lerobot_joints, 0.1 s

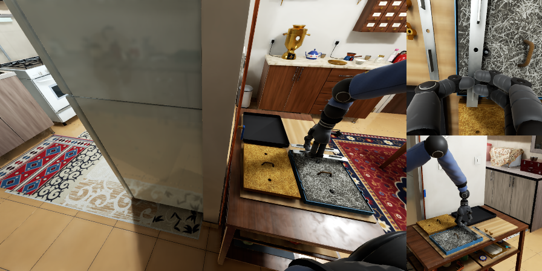R joints -21 123 -12 111 -47 17 -35, 554 -687 71, 0 1 -100, -91 42 1, 0, tips 0 -11 158, 15 9 159, -15 9 159. Torso joints 590. Base. Camera 136 -26 655, 75 -16 -64, -22 -98 -1
{"j1.pos": -21.1, "j2.pos": 122.6, "j3.pos": -11.8, "j4.pos": 110.6, "j5.pos": -46.5, "j6.pos": 17.1, "j7.pos": -35.2, "grip.pos": 0, "thumb_x.pos": 0.0, "thumb_y.pos": -11.3, "thumb_z.pos": 157.6, "index_x.pos": 15.2, "index_y.pos": 9.4, "index_z.pos": 159.5, "middle_x.pos": -15.2, "middle_y.pos": 9.2, "middle_z.pos": 159.1, "t1.pos": 589.5, "forward.pos": 0.0, "left.pos": 0.0, "turn_left.pos": 0.0}

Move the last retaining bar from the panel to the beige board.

{"j1.pos": -27.4, "j2.pos": 123.6, "j3.pos": -7.3, "j4.pos": 103.1, "j5.pos": -46.1, "j6.pos": 20.9, "j7.pos": -37.5, "grip.pos": 0, "thumb_x.pos": 0.0, "thumb_y.pos": 0.6, "thumb_z.pos": 149.7, "index_x.pos": 15.2, "index_y.pos": -0.9, "index_z.pos": 153.3, "middle_x.pos": -15.2, "middle_y.pos": -0.9, "middle_z.pos": 153.3, "t1.pos": 589.5, "forward.pos": 0.0, "left.pos": 0.0, "turn_left.pos": 0.0}
